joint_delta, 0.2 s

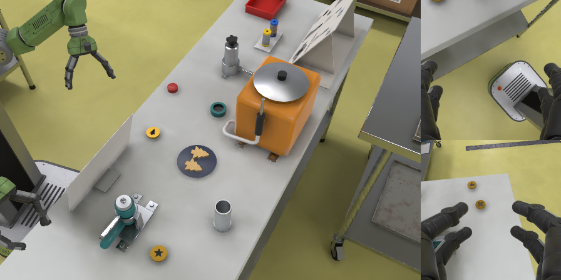R joints 29 -5 42 107 47 -113 120, 554 -409 303, 76 -22 -61, -28 -96 0, 54, tips 18 -35 146, 18 34 146, -18 34 146, -18 -34 146. L joints 29 -42 46 120 144 158 149, 335 196 139, 27 -41 -87, -68 -73 13, 126, tips 18 74 147, 18 -74 147, -18 -74 147, -18 74 147. Torso joints 774. Base. Camera 1057 -678 1187, -19 58 -80, 95 32 0

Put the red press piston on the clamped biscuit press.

R499500500500499500500501t500500500i500501500m500501500r500500500 L501500500499500500499500 B500501500
